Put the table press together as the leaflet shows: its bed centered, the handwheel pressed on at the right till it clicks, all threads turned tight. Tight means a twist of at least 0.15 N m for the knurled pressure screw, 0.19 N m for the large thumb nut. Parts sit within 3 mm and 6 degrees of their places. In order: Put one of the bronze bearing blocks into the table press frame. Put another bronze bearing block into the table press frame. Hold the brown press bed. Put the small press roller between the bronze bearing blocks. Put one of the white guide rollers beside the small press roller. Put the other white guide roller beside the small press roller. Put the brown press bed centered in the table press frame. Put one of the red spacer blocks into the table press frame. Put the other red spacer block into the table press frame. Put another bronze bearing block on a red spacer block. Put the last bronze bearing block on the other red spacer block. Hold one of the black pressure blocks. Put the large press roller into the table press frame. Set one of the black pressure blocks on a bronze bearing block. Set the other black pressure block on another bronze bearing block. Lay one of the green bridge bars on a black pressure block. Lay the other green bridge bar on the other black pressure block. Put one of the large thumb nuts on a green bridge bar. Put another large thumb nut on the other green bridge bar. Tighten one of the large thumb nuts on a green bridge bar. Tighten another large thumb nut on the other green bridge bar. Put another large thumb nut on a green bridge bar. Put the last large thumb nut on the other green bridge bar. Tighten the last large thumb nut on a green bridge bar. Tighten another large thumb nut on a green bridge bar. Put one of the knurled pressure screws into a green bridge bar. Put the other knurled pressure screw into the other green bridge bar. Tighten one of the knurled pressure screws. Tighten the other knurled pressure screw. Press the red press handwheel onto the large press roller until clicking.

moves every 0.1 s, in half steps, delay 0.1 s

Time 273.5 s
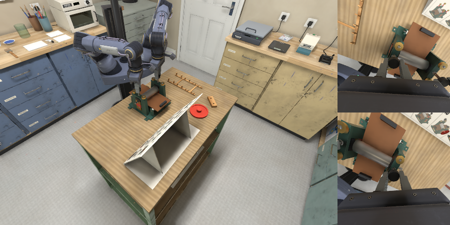C548 R463650430499600500472500404029e393599464 L488650462499600500448500415029e497580540

R497498504498606501500e505492506 L498498501498606501500
R497498504498608501500 L498498501496608502500
R497498504498604501500 L498498501496604502500
R499498503498604501500 L498498501498604501500
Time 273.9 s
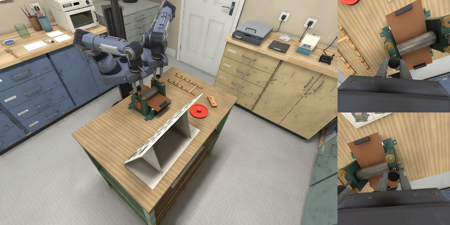C548 R463650430500600500411500454029e394596466 L489650462499600500402499478029e501582539

R499498503498606501500 L498498501498608501500
R499498503498606501500e508494507 L498498501498606501500
R499498503500606500500 L498498501498606501500
R499498503500606500500 L498498501498606501500e525520492
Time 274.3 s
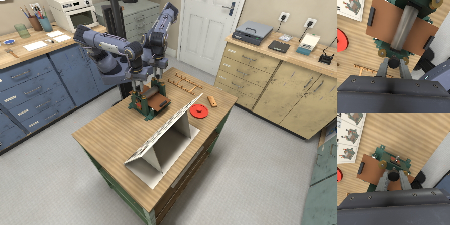C548 R463650430500600500405500531029e395593469 L489650462499600500416499554028e505584539

R500498504500608500500 L496498502498608501500
R499498503500608500500 L496498502498608501500
R499498503500608500500 L496498502498608501500
R499498503500608500500e509494509 L496498502498608501500
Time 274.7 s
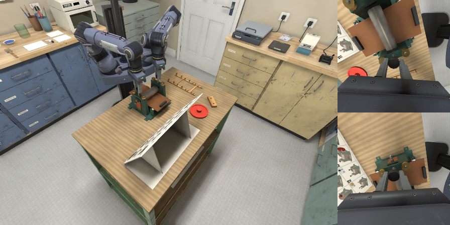C548 R463650430500600500456500590029e396590472 L489650462500600500481500598028e509588538

R499498503498604501511 L496498502498604501511
R499498503500586500500 L496498502498586501500
R499498503500556500500 L496498502498556501500
R499498503500512500500 L496498502498512501500
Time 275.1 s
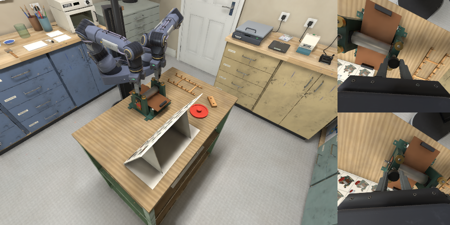C548 R463650430500600500523500597029e398589474 L489650462500600500547500588028e512591537

R499498503500464500500 L499500503499466503500
R498500501500428500500e493514486 L499500503501428502500e494496501
R498500501500404500500 L499498503500402500500
R498498501500394500500 L498498501500392500500
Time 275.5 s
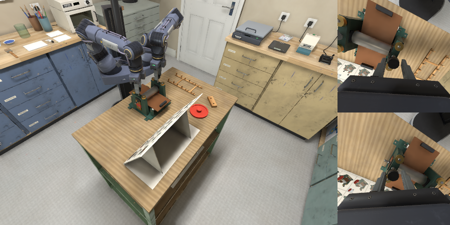C548 R463650430500600500490500600040e397591472 L488650462499600500516500599039e510589538

R499498503500394500500 L499498503502394499500
R499500503500394500500 L499498503502394499500
R498500501500392500500e494518483 L498498501500394500500
R498498501500392500500 L499500503501394502500
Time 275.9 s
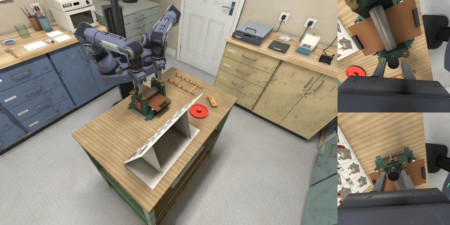C548 R463650430500600500422500562040e395593470 L488650462499600500440500580039e506585539

R498498501500394500500 L499500503501394502500
R499498503501392502500 L499498503500392500500e487490500
R499498503501392502500 L499498503502392499500
R499500503500394500500e495518485 L500498500501392502500
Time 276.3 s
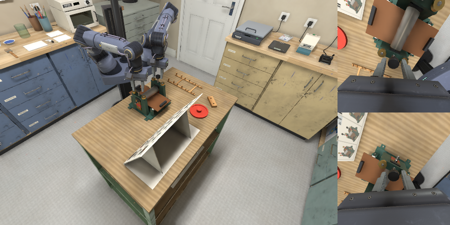C548 R463650430499600500401499488040e395595467 L488650462499600500401499514039e502583539

R498500501500392500500 L500498500500390500500
R498498501500392500500 L499498503502394499500
R499498503500390500500 L499498503500392500500
R499500503500392500500e498516486 L499498503500392500500
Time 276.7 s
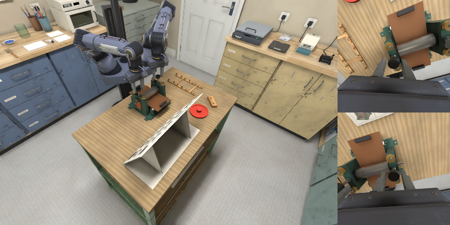C548 R463650430499600500441499420040e393598465 L489650462499600500422499438039e497580540

R499498503500396500500 L499498503501394502500
R498498501500394500500 L498500501501394502500
R499498503500394500500 L499500503500394500500
R499500503500392500500e500520487 L499498503500392500500
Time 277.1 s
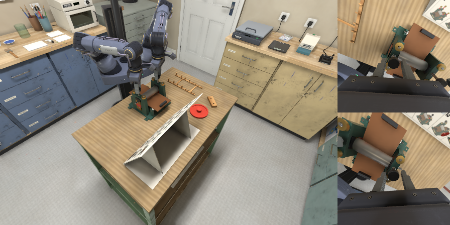C548 R463650430500600500516500401040e392600463 L488650462499600499490499401039e492578540

R499500503498396501480 L499498503500398500480
R499500503498416501500 L498498501500416500500
R499496503500438500500 L499498503500438500500e495500494
R499498503500466500500 L501498502500466500500
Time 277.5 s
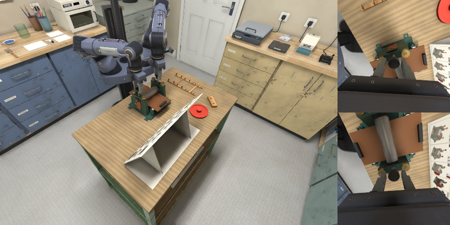C548 R463650430500600499575500434033e392603461 L488650462499600499555499417031e489577540

R499498503
hold
hold
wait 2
R499498503500522500500 L500498504500522500500
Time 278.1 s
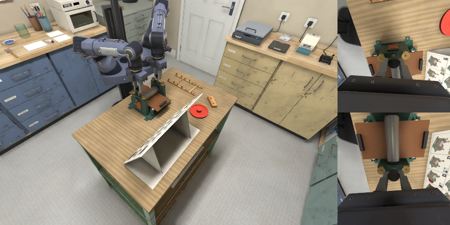C548 R463650430500600499581500441029e392603461 L488650462499600499563499422029e489577540

R499498503500548500500 L500498504500548500500
R499498503500576500500e505498502 L499498503500576500500
R499498503500596500500 L499500503500596500500
R499498503500604500500 L499500503500604500500
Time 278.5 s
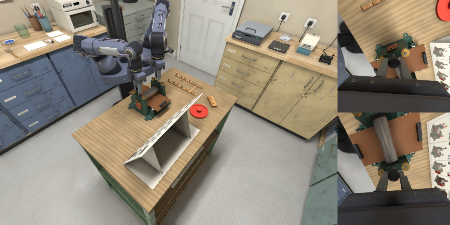C548 R463650430500600499549500413029e392602462 L488650462499600499525499403029e492578540

R499498503500608500500 L501500502500608500500
R499498503500606500500e505492506 L501500502500606500500
R499498503500608500500 L501500502497608499500
R499498503500608500500 L501500502497608499500
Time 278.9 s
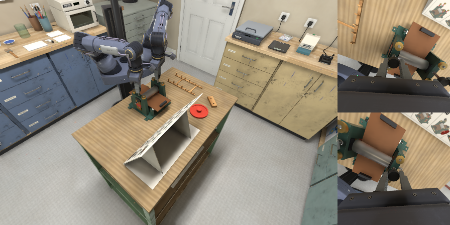C548 R463650430499600500472500404029e393599464 L488650462499600500449499414029e497579540

R499498503498608501500 L500500500497608499500
R499498503498608501500e504492509 L500500500498610501500
R499498503500608500500 L500500500498608501500
R499498503500608500500 L498500501496608502500e525518497
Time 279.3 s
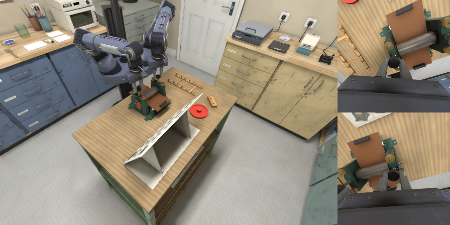C548 R463650430499600500412499453029e394596466 L489650462499600501403499478029e501582539

R499498503498608501500 L498500501496608502500
R499498503498606501500 L497500499498606501500
R499498503498606501500 L497500499498608501500
R499498503500608500500e506492508 L497500499498608501500
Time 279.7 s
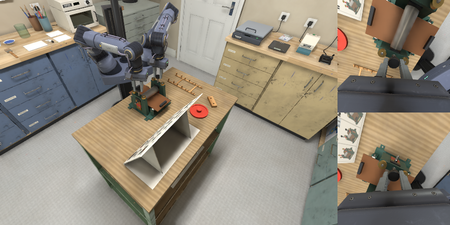C548 R463650430499600500405499531029e395593469 L489650462499600501416499554029e505585538

R499498503500608500500 L496500502498608501500
R499498503500608500500 L496500502498608501500e524520495
R499498503498606501500 L496500502498608501500
R499498503498606501500 L496500502498606501500
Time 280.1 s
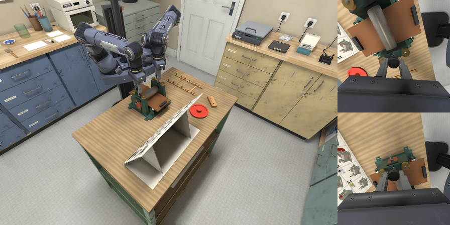C548 R463650430500600501457499590029e397591472 L489650462500600501482499598029e509588537

R499498503499602498511 L496500502498602501510
R499498503499584498500e504496505 L496498502498584501500
R499498503498558501500 L496498502498558501500
R499498503498510501500 L496498502499510503500
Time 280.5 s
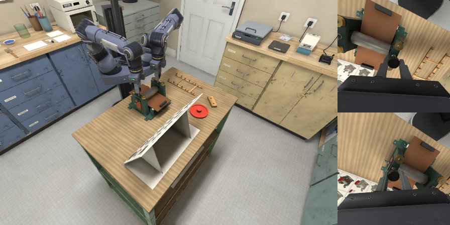C548 R463650430500600500523500597038e398589474 L489650462500600501547499588031e512591537

R499498503500466500500 L497500504499466503500
R498500501500428500500 L499500503500428500500
R498500501500404500500 L498498501500404500500e487490502
R498498501500394500500 L498498501500394500500
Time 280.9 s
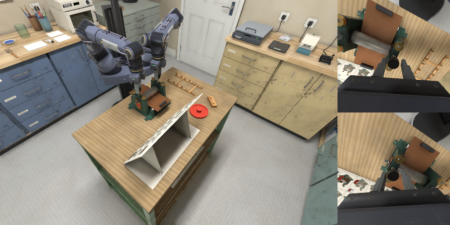C548 R463650430500600500490500600040e397590472 L489651462499600500516500599039e510589538

R498498501500394500500 L499498503500394500500
R496500502500392500500e493516481 L499498503500392500500
R497500504501394502500 L499498503501394502500
R498500501501394502500 L498500501503394501500
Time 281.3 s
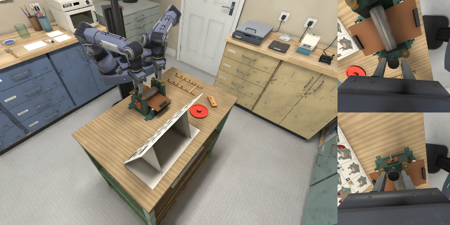C548 R463650430500600500422500562040e395593469 L489650462499600500440500580039e506585539

R501498502500394500500 L498498501502394499500
R498498501500392500500e494516483 L499498503500392500500
R499498503500392500500 L499498503500392500500e487492500
R499500503500392500500 L499498503501392502500
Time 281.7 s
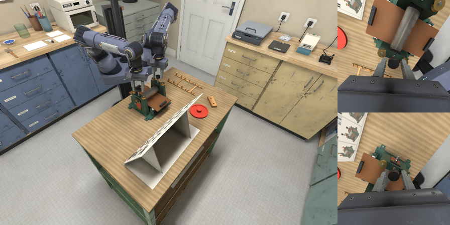C548 R463650430499600500401499487040e394596467 L489650462499600499401499513039e502582539

R499500503501394502500 L498498501501394502500
R498498501501392502500 L499498503500392500500
R499498503500392500500 L499498503502392499500
R499498503500392500500e496518487 L499498503503392501500
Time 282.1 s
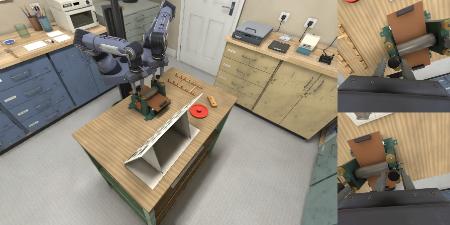C548 R463650430499600500441499420040e393598465 L488650462499600499422499437039e497580540

R499498503500396500500 L498498501500396500500
R498500501500394500500 L500500500500394500500
R499498503500392500500 L499500503500392500500
R499500503501390502500e501518488 L501498502500392500500
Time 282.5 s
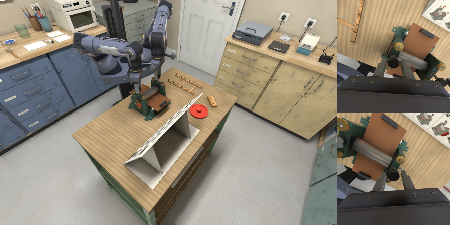C548 R463650430500600499515499401040e392601463 L488650462499600499489499401039e492578540

R499500503500394500480 L499498503500396500480
R500500500500416500500 L499498503501416502500
R501498502500442500500 L499498503500440500500e496500495
R499498503500468500500 L501500502500468500500
